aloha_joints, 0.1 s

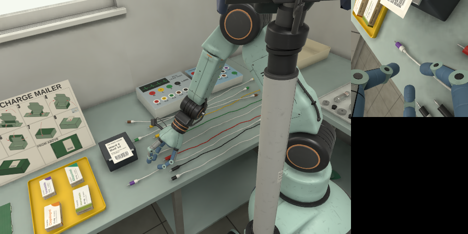R joints -24 24 131 94 37 26, 310 327 67, 0 70 -71, -1 -71 -70, 35, tips 0 -25 147, 22 13 147, -22 13 147. Torso joints 269. Base. Camera -252 528 785, 67 -36 -65, -52 -85 -6
[-0.421, 0.418, 2.281, 1.641, 0.644, 0.449, 0.25, 0.000, -0.025, 0.147, 0.022, 0.013, 0.147, -0.022, 0.013, 0.147, 0.269, 0.000, 0.000, 0.000]

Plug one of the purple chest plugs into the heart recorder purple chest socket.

[-0.480, 0.460, 2.254, 1.712, 0.624, 0.420, 0.25, 0.000, -0.026, 0.147, 0.022, 0.013, 0.147, -0.022, 0.013, 0.147, 0.269, 0.000, 0.000, 0.000]
